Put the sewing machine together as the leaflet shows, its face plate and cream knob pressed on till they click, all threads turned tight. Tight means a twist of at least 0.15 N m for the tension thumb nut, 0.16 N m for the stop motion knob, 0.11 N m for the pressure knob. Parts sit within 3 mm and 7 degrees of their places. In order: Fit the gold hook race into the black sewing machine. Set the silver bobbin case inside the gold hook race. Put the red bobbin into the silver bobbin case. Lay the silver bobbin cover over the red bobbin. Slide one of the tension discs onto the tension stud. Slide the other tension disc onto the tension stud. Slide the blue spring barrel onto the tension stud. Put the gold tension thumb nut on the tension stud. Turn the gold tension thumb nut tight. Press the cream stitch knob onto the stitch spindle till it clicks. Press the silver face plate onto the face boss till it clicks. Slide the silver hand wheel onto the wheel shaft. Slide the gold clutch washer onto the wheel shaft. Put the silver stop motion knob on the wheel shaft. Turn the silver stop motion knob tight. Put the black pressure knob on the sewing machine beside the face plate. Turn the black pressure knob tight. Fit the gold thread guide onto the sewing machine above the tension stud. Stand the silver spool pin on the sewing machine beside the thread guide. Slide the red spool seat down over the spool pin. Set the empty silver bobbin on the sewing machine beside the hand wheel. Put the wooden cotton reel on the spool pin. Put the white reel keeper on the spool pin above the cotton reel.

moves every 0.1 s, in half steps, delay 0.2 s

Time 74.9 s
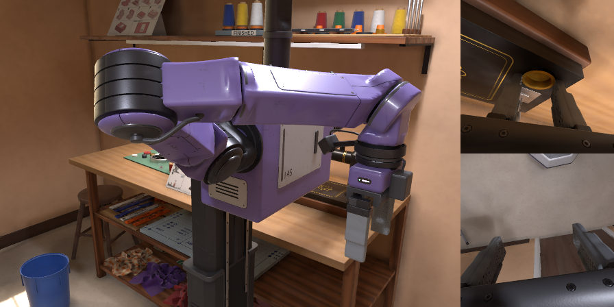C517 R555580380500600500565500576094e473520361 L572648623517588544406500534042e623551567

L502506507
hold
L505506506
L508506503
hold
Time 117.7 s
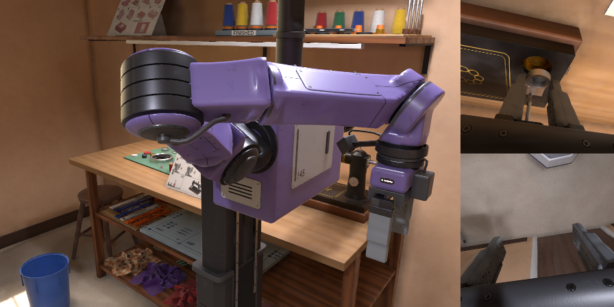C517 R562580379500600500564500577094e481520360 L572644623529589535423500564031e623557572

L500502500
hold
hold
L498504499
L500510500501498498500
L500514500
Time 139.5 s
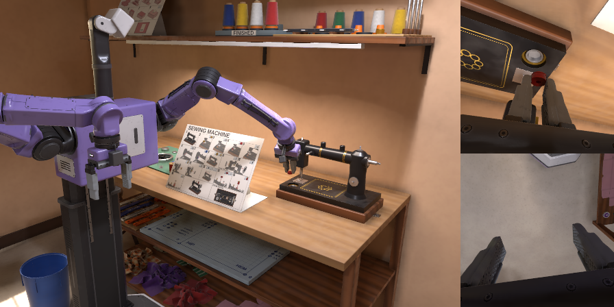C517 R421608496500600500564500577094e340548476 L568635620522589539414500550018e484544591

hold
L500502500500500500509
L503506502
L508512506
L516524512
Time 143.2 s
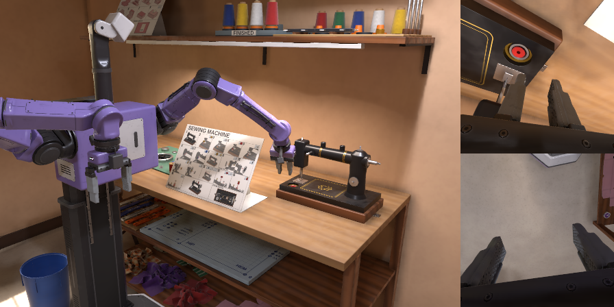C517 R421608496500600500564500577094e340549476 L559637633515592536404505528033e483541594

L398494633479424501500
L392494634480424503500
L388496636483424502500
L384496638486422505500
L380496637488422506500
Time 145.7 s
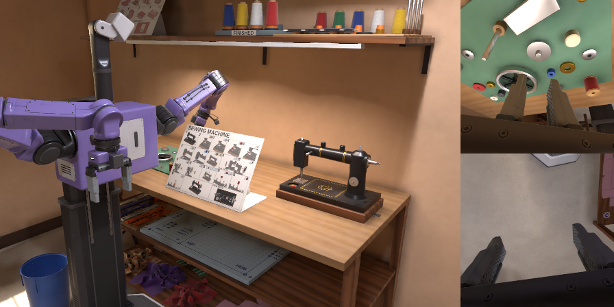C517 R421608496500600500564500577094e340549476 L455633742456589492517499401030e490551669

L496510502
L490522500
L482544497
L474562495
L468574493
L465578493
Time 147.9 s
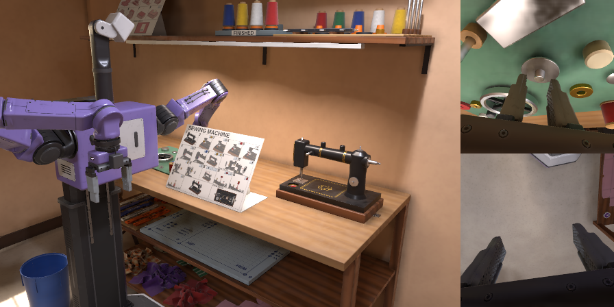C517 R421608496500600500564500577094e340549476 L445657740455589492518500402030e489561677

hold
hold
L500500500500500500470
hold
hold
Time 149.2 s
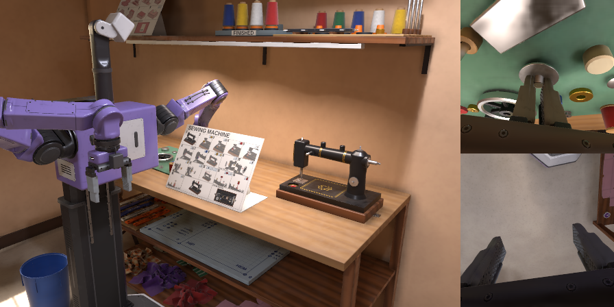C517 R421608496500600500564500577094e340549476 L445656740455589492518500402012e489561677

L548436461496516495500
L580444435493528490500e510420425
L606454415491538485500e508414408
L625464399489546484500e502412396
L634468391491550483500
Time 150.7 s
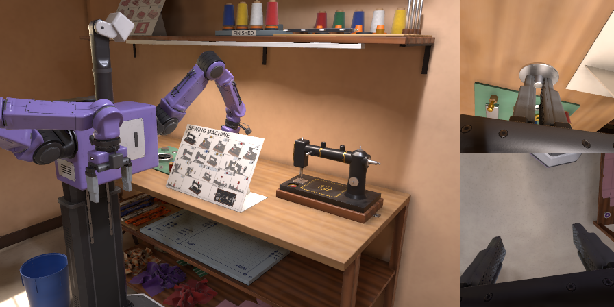C517 R421608496500600500564500577094e340549476 L505635689480597511436495423012e484528625

L633486370504576488500
L631488366509578489500
L626492365510580490500
L622494367513580493500
L615498369515580494500
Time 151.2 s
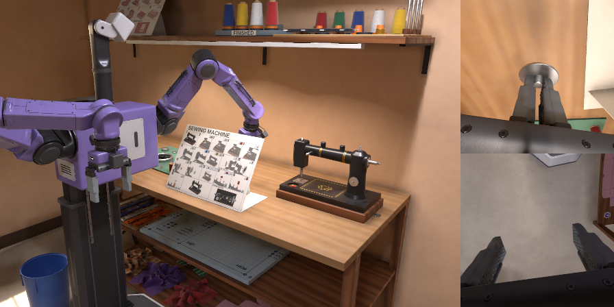C517 R421608496500600500564500577094e340549476 L531633664495598521407503463012e480528611

L609502372516580495500
L599506374520580497500
L591508378521578499500
L582510384526576499500
L573512392526570499500
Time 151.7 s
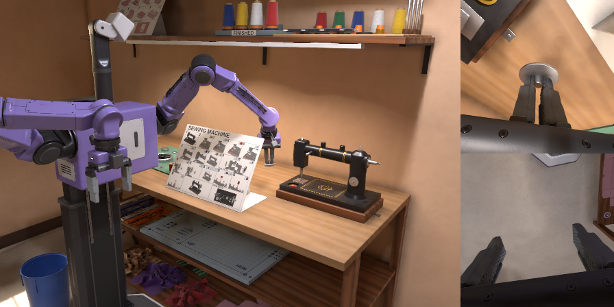C517 R421608496500600500564500577094e340549476 L554633637513594531403506522012e480534600

L557512413522558501500
L542508436517544501500
L524506463
L512502481506514499500
hold
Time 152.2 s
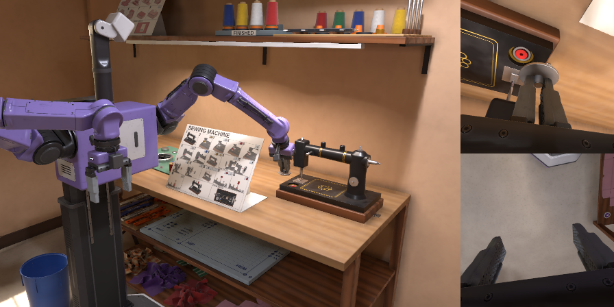C517 R421608496500600500564500577094e340549476 L564635621525589537417500556012e480540591

L501500498500502500500
hold
hold
L505504504
L511510506
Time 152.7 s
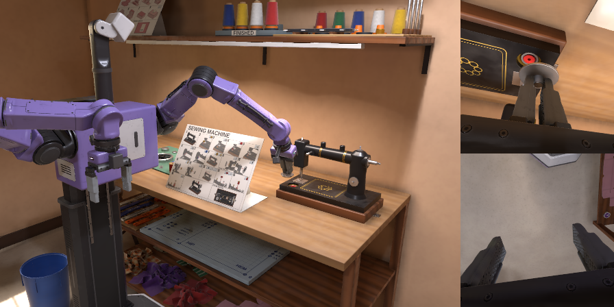C517 R421608496500600500564500577094e340549476 L565635620526589537419499558012e480541591

L523520513
L533530516498500499500
L538538516
L533540516
L523532510
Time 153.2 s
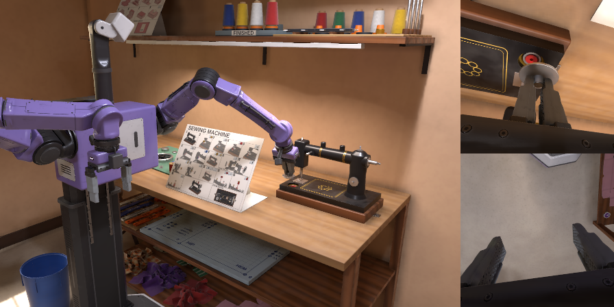C517 R421608496500600500564500577094e340549476 L569638622526589537418500558012e485544593

L511524506
L504512501
hold
hold
hold
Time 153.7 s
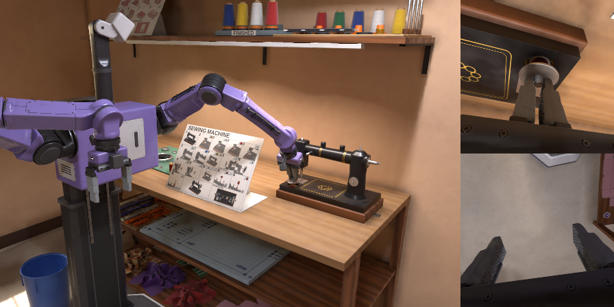C517 R421608496500600500564500577094e340549476 L572644623526589537419500558012e489548594

L500500500
L500502500
L502506501
L502508501
L502510501
L500510500
L500508500
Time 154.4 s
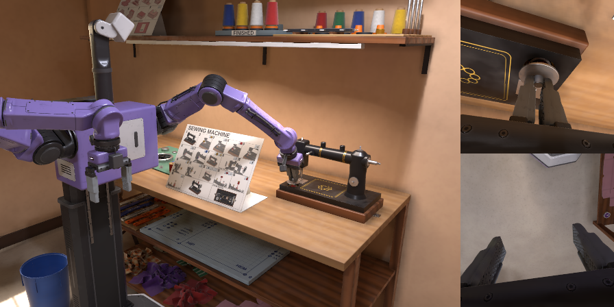C517 R421608496500600500564500577094e340549476 L573645624526589537419500558012e489549594

L500508500
L500508500
L500508500
L500508500
hold
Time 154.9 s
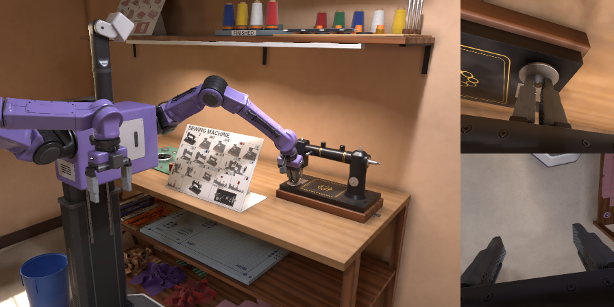C517 R421608496500600500564500577094e340549476 L573647624526589537419500558012e490550593

hold
hold
L500502500500500500514
hold
hold
hold
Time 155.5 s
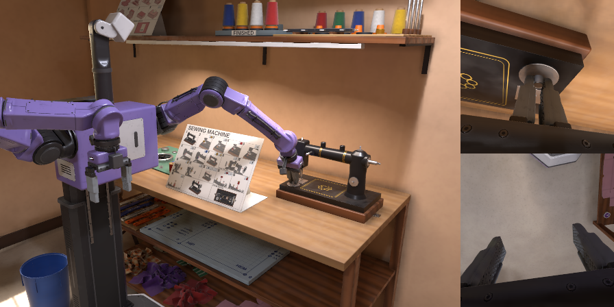C517 R421608496500600500564500577094e340549476 L573647624526589537419500558026e490550593

L497496498
L492488497
L483474492
L474458488
L463454499502494501500
L453460522500482503500
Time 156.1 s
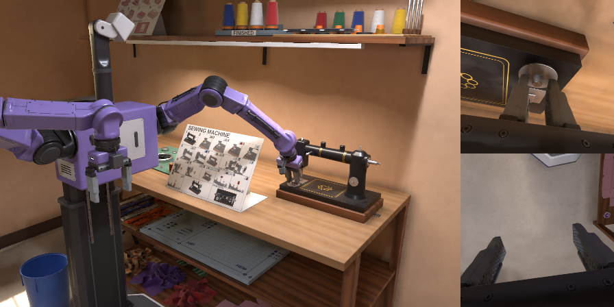C517 R421608496500600500564500577094e340549476 L571645623527589537419500558026e488548593

L440480562498466506500
L431502603495450509500
L421520633494438511500
L411530649494430511500
L400532650494426511500
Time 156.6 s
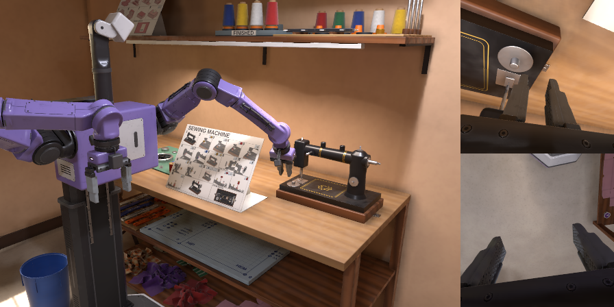C517 R421608496500600500564500577094e340549476 L561640632517590540410498543026e485543595

L392530647497424510500
L385526636497422510500
L381524628498422509500
L378520616498422509508
L376518606500422507500
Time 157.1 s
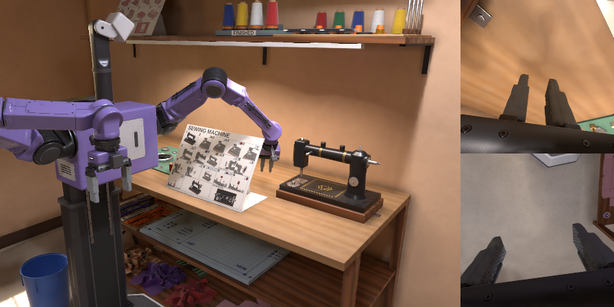C517 R421608496500600500564500577094e340549476 L539647663488592538401492489026e492543605

L375514598500422507509
L373512587501422506500
L375508578504422505500
L376506569504422505500
L378502560505422504500
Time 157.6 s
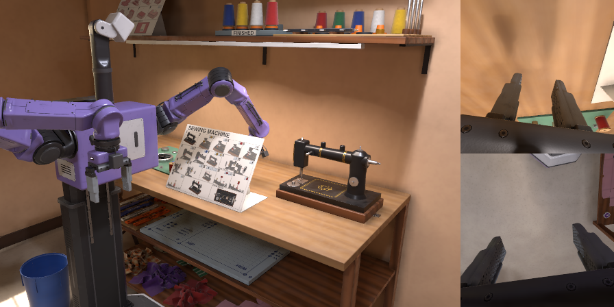C517 R421608496500600500564500577094e340549476 L518650680469591527417488445043e497544617

L381500553505422504500
L385496545506422502503
L391494540507422500500
L395492535508424499500
L401492530510424497500
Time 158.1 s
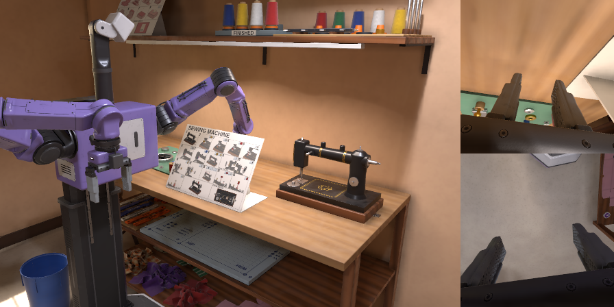C517 R421608496500600500564500577094e340549476 L494650692457590509457489410046e499545628

L407490527510424497500
L413488524511422496500
L419486524512422494500
L426484521515422491500
L432482523517424491500
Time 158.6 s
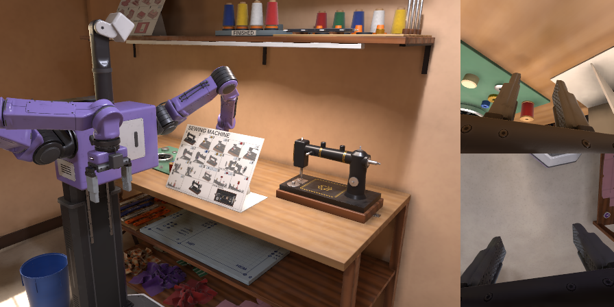C517 R421608496500600500564500577094e340549476 L476648697459591493507495400046e498544638

L441480525519424489500
L446476527518426486500
L454474530521428483500
L459470534522430481500
L464468538524430478500
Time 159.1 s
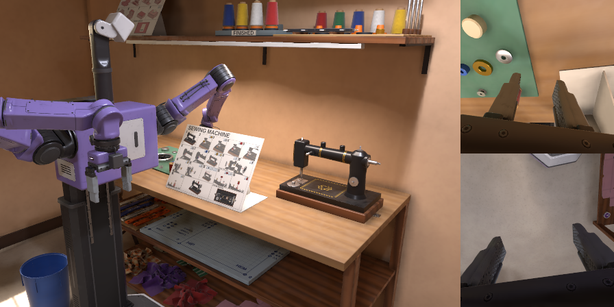C517 R421608496500600500564500577094e340549476 L463644703474596485560504420046e495542646

L468464541525432477500
L472460544528436476500
L477462543524444478500
L483468535521456483500
L489478524514472488500
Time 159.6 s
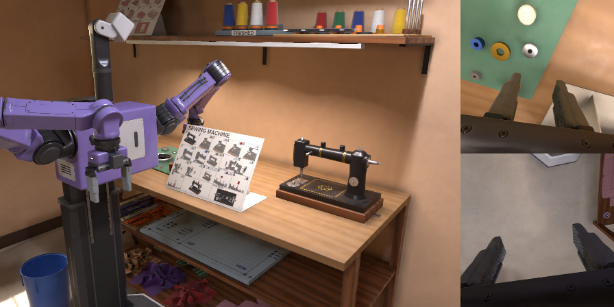C517 R421608496500600500564500577094e340549476 L457638710493600493587503451046e491537650

L495488514
hold
L499498502501498498500
hold
hold
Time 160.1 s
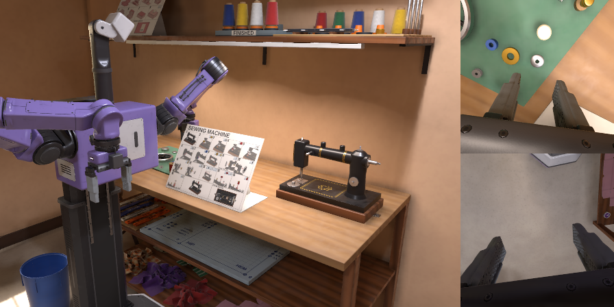C517 R421608496500600500564500577094e340549476 L455634714500600501594500466046e489536650

hold
L500512500
L500526500
L500550500
L500572500
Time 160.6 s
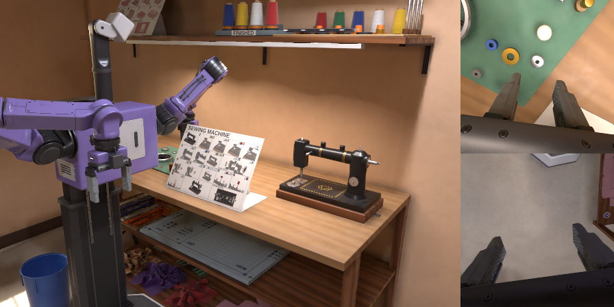C517 R421608496500600500564500577094e340549476 L455635714500600501594500466046e489536651

L500586500499500502500
L500592500
L501586498
L500574497
L500556497
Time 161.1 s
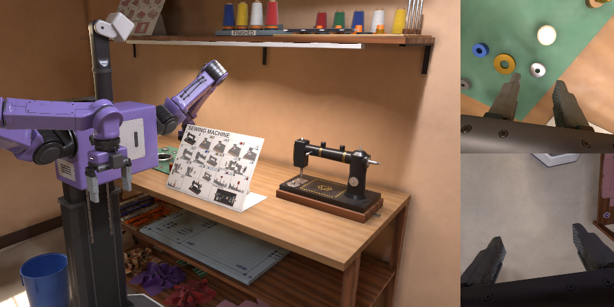C517 R421608496500600500564500577094e340549476 L455651714500600500594500466046e489541660

L498538499
hold
hold
hold
hold
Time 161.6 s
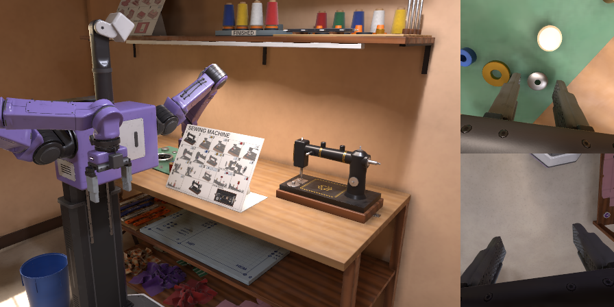C517 R421608496500600500564500577094e340549476 L455658714500600500594500466046e489544665

L500508500
L500514500e505512506
L502520501e508518509
L502520501e510520507
Le506516505
L500508500
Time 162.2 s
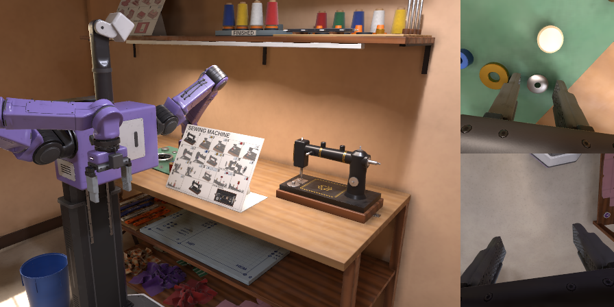C517 R421608496500600500564500577094e340549476 L455661714500600500594500466046e490546666

L500502500501500498500
L500500500501500498460
L500500500500500500460
L500500500500500500469
hold
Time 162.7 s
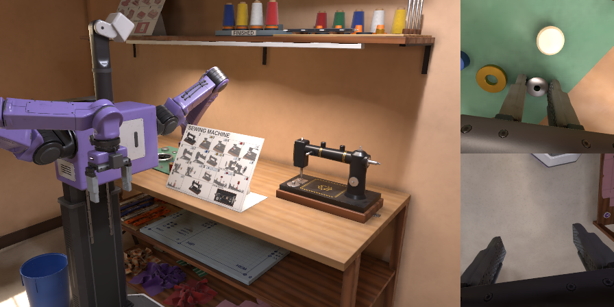C517 R421608496500600500564500577094e340549476 L455662714500600500594500466029e490547666

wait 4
L500492500
L500484500
L500464500
L500448500497504500500
L504436495494514501500
L509434489489526504500
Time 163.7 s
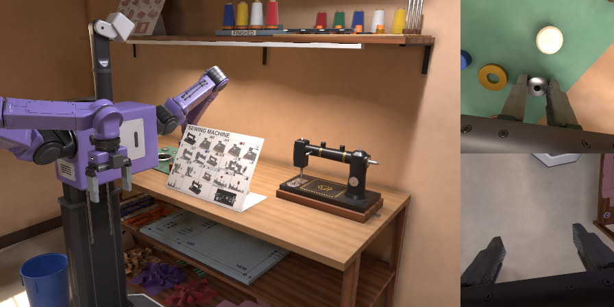C517 R421608496500600500564500577094e340549476 L455659714500600500594500466029e490545664

L516442482482544507500
L520450477477558507500
L522458474473568509500
L522458474470572510500
L518458476469574514500
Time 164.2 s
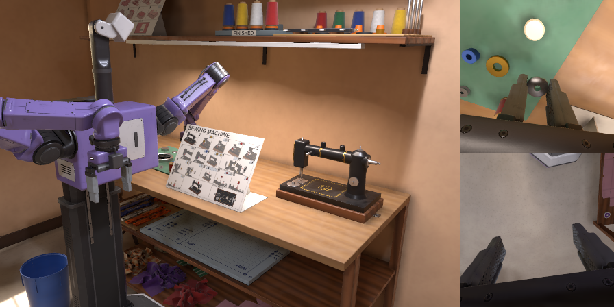C517 R421608496500600500564500577094e340549476 L458648711496600492583499445029e491541657

L513454480469574514500e514502473
L507452480469574517500e515502471
L505450484471574518500
L504448488470572520500
L500446493471572521500
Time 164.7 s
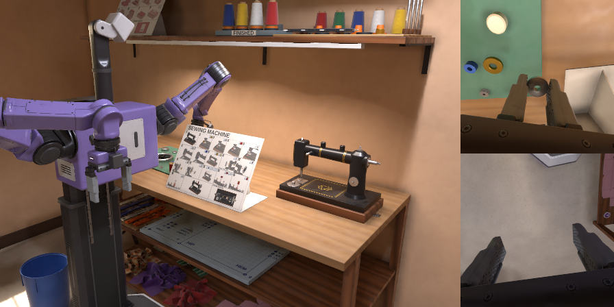C517 R421608496500600500564500577094e340549476 L461639707479595478547490413029e493541651

L500442497470572522500
L502438501471570525500
L502436504471570528500
L505434509472570529500
L509432512472568529500
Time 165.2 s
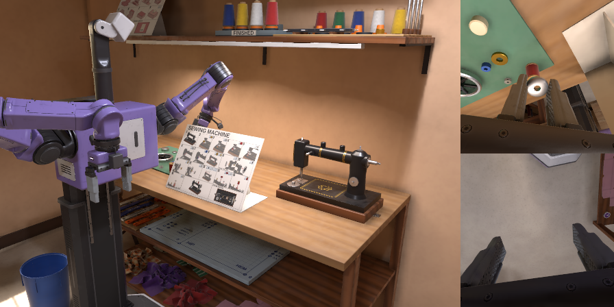C517 R421608496500600500564500577094e340549476 L461628706454585477504475403029e495540645

L513430515471568531500
L518428519473568532500
L523426520473566535500
L530426520475566536500
L537426521474564538500
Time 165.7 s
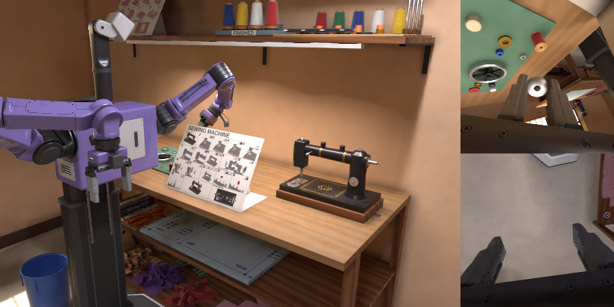C517 R421608496500600500564500577094e340549476 L463615708429570490468455417029e496541637

L546424523475564539500
L551424522475564539500
L561424519476564542500
L569426515477562543500
L577428511477562546500e496500456
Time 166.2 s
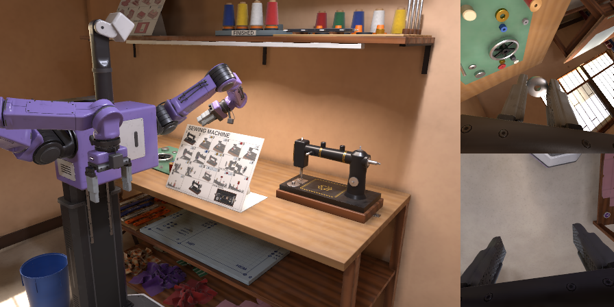C517 R421608496500600500564500577094e340549476 L471600712415550514451432445029e497541629

L585428507479560547500e492496458
L593432501481560548500
L600434494482560549500
L609438486482560549500
L617442476483558552500
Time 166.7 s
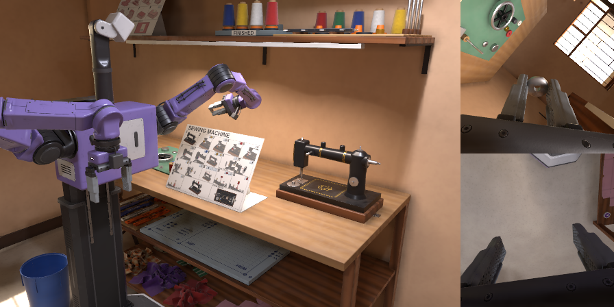C517 R421608496500600500564500577094e340549476 L489585714416525547461411478029e496541620

L621448467484558553500e486496456
L624454457486556555500e484496458
L627460446489556554500e482494458
L630466436489554554500e482496458
L632472423490554555500e480498457
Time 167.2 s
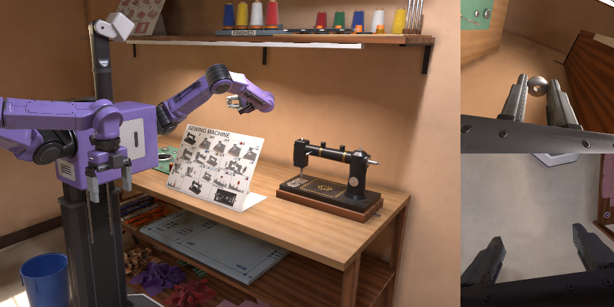C517 R421608496500600500564500577094e340549476 L510576709432506573488401497029e493540612

L634480411491554558500e480498457
L634488398492556560500e477498457
L631494389495556559500e478498460
L625504377496554558500e478500460
L618512366498552559500e476500462
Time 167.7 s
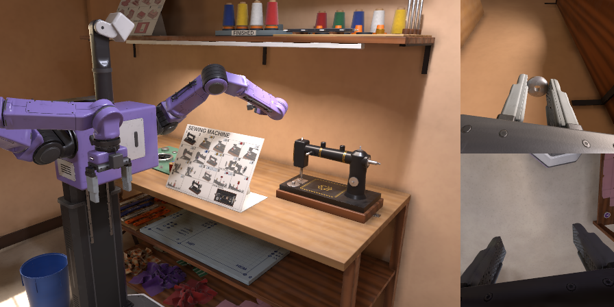C517 R421608496500600500564500577094e340549476 L536571692464492593526403501029e489540604

L611520358501552558500e478500463
L603526352501552558500e478500466
L592532344502550557500e477500467
L581538338505550556500e477502467
L571544335506550555500e478502470
